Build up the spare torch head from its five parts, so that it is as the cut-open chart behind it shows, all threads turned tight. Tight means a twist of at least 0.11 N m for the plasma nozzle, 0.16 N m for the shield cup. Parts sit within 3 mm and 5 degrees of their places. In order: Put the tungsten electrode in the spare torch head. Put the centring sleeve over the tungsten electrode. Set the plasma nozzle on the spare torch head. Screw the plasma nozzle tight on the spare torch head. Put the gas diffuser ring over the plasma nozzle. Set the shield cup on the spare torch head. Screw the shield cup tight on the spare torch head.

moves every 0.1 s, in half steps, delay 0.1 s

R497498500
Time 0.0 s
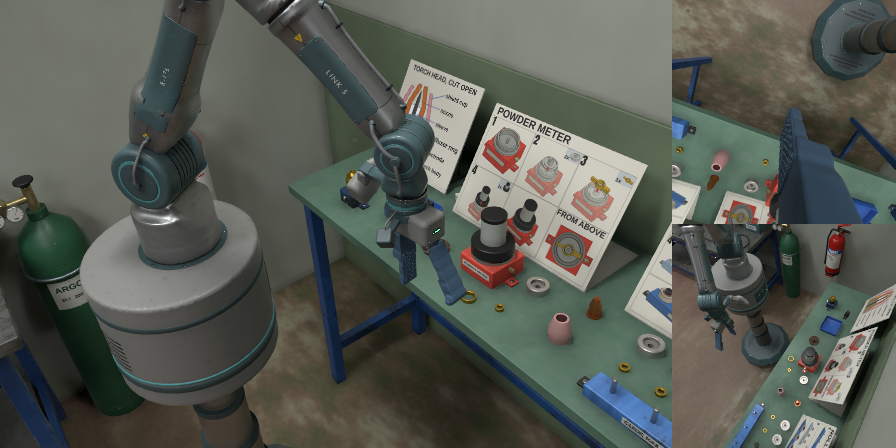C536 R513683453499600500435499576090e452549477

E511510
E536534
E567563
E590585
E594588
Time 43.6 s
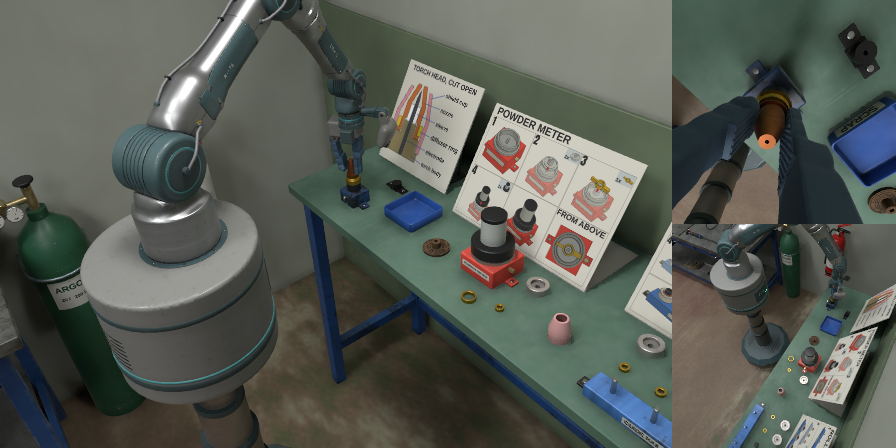C536 R492730619500600500593500462032e457590569

hold
R499498498500492500500
R502498499500480500500
R503496503500454500500
R504496507500418500500
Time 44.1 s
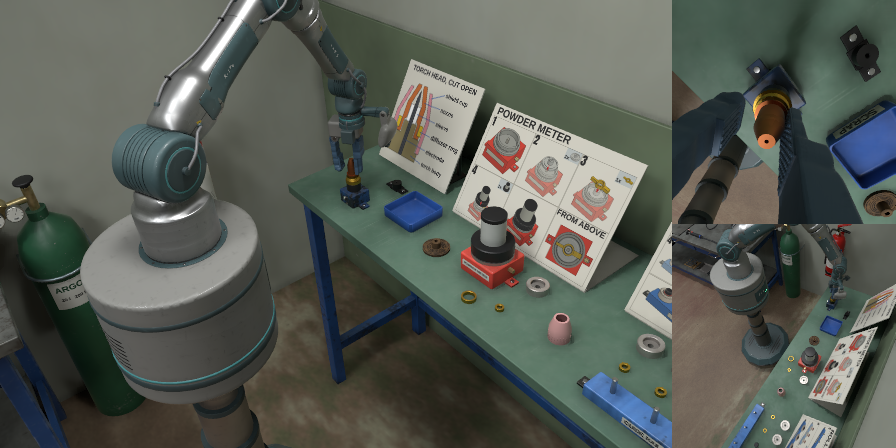C536 R492730620500600500596500472036e457591570

R500498510500392500500
R496498512500386500500
R494496511500386500500
R490496509503384499500
R488496506503384500500
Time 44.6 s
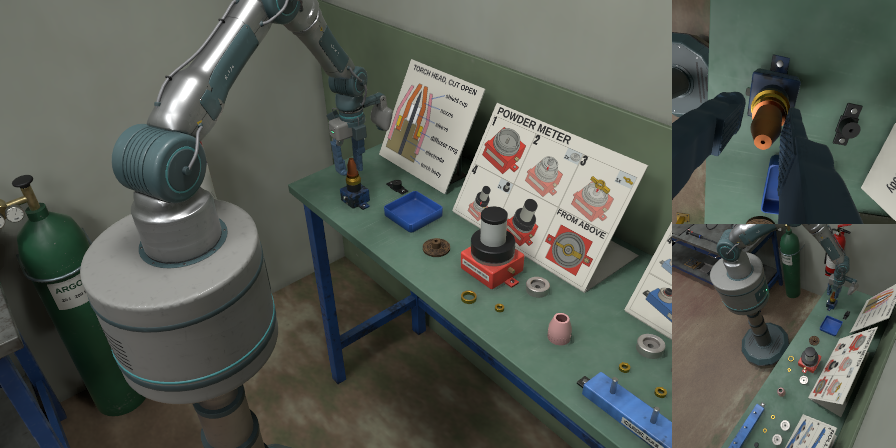C536 R491730623499600499575501566036e456592571

R487496504500386500500
R487498501500386500500
R485498498500384500500
R486496495502384500500
R485498492500386500500
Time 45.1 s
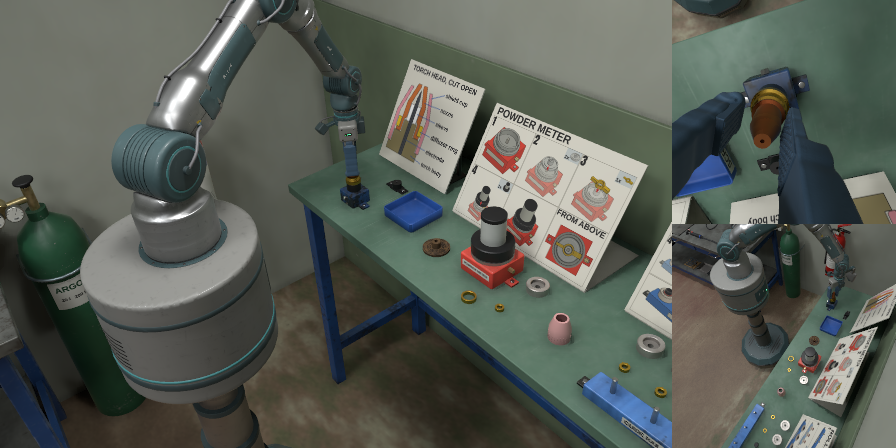C536 R488729624500600500475500597036e454591572

R488498487500386500500
R490498486500386500500
R493496484500386500500
R495496484500384500500
R498496482500384500500
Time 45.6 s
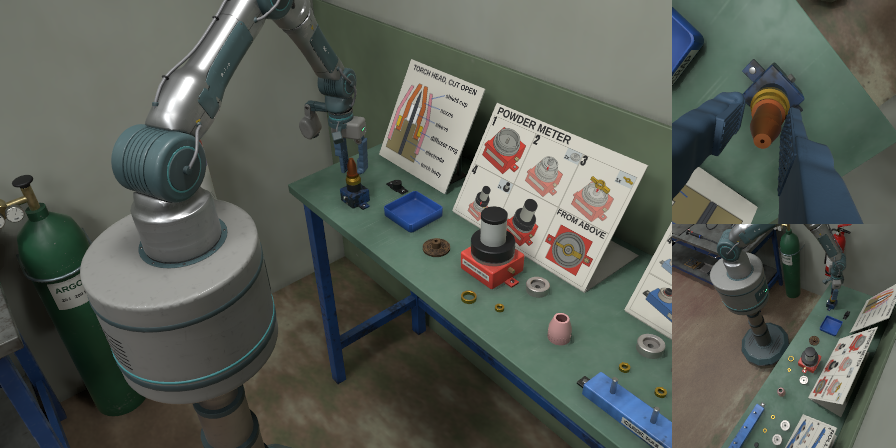C536 R485729622500600500403500524036e453589571

R502498482500386500500
R505498484500386500500
R507498485500384500500
R511498485500384500500
R514496488500386497500
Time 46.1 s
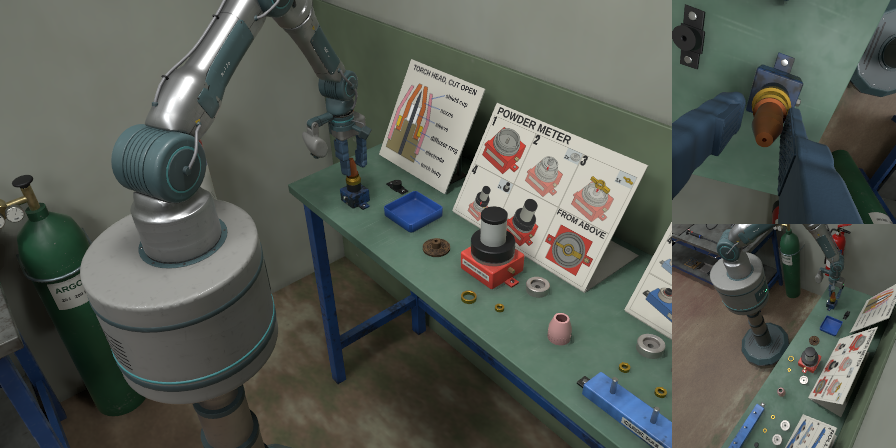C536 R486730618499600500434500425036e455588570

R514496492500386497500
R513496495500384500500
R514498498500384500500
R514498503500386498500
R509498505501408498500
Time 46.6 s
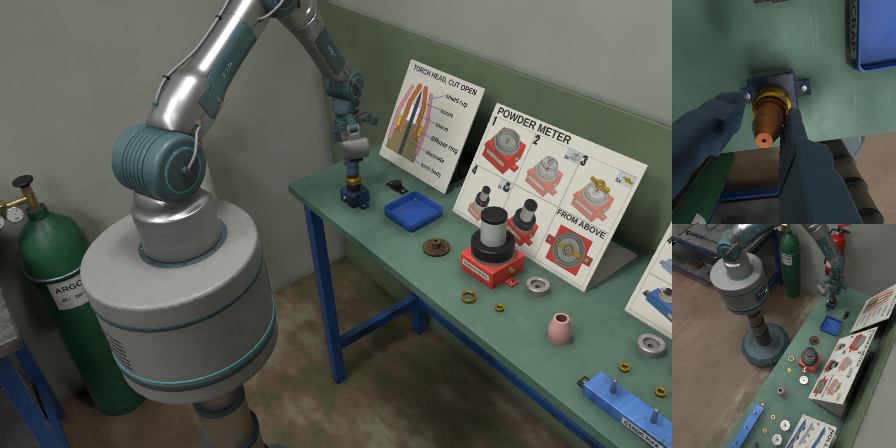C536 R490730617499600500536500407036e457589569

R502498505500446500500
R497496500500476500464
R497496500
hold
hold
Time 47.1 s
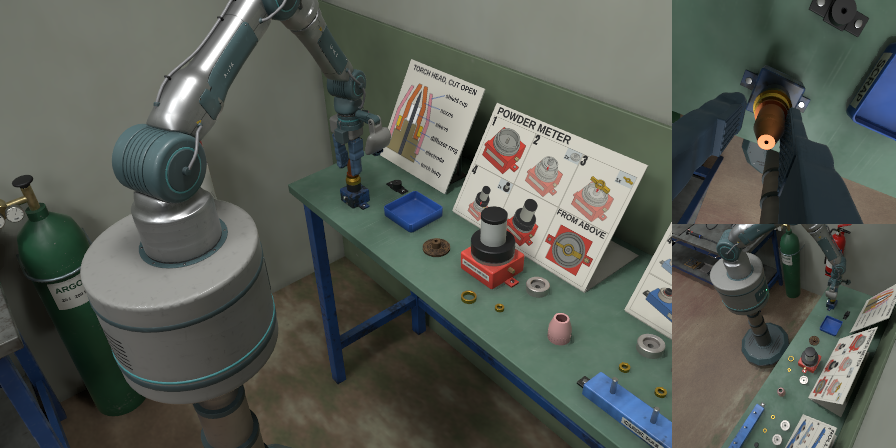C536 R491730618500600499568500426024e457590569

hold
hold
R496496499503528500500
R491496498501576501500
R488496496502610501500
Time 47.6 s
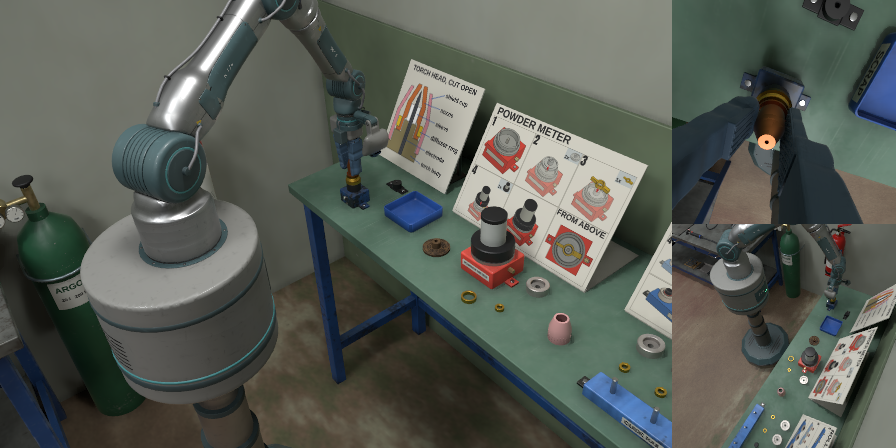C536 R490730618500600500547500412024e457589569

R488496498502620501500
R487496501501620502500
R488496504502620502500
R489496506500620502500
R491496508501620502500
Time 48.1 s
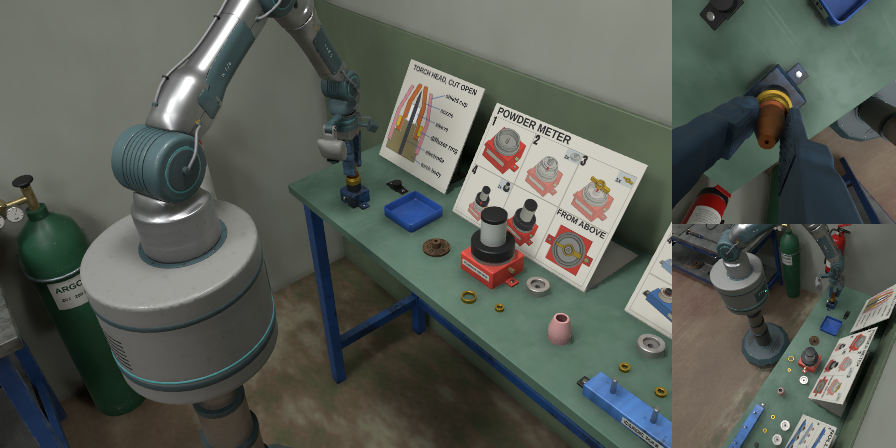C536 R487730618500600499442499419024e455589570

R493498510503622500500
R495496512502622501500
R499496511502620501500
R501498511502620501500
R504498510502620500500
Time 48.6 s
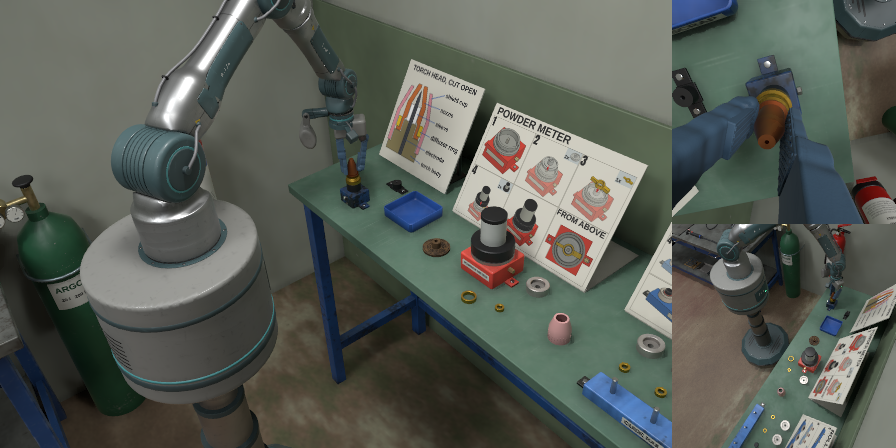C536 R486730621499600499402500518024e454590571

R506498509502620500500
R508498508502620499500
R509498506502620499500
R511498502501618498500
R512498499501618498500
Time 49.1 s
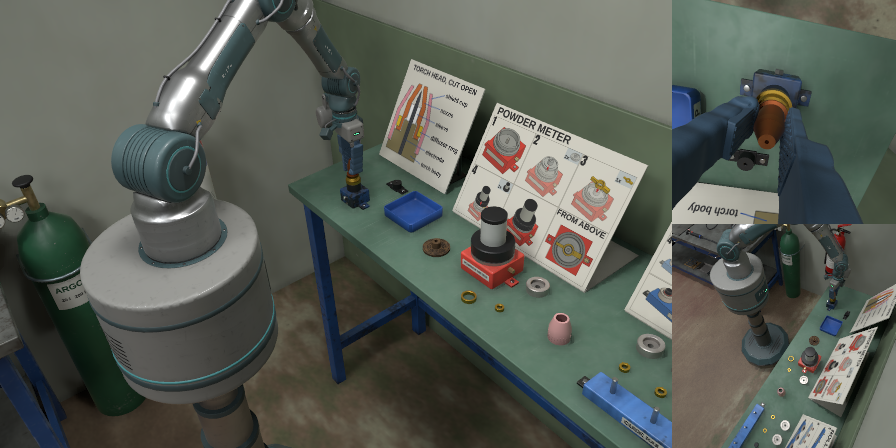C536 R488730624499600500474500597024e455591572

R511498497500618500500
R510498494500618500500
R509498492500618498500
R507498491499618498500
R506498488500620500500
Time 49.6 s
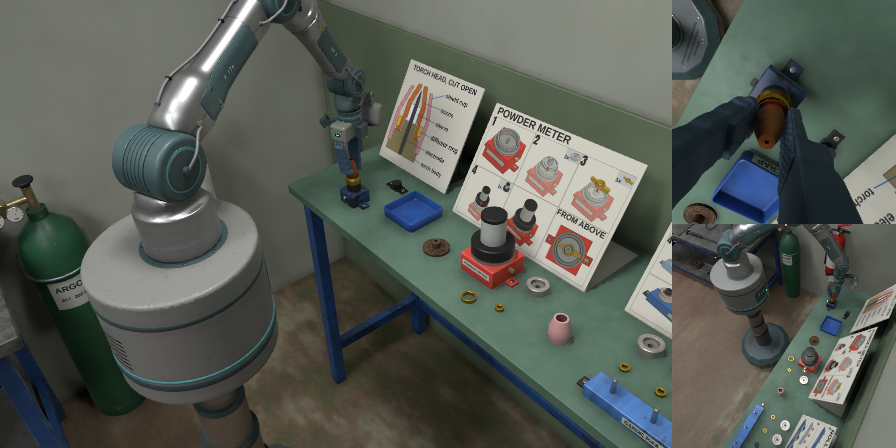C536 R491730623499600500575500566024e457592571

R503498487500620500500
R500498487500618500500
R497498487500618500500
R496498490498592500500
R495498495498544500500
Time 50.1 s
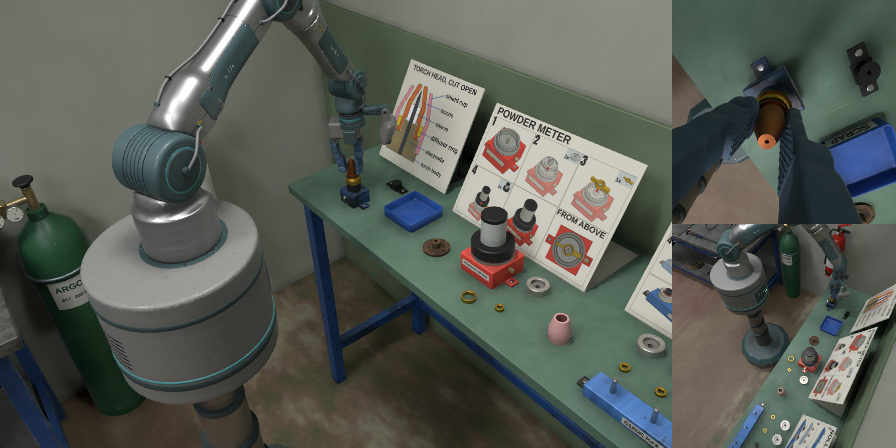C536 R492730620500600500595500467024e457590570

hold
hold
R497498499501500502512
hold
hold
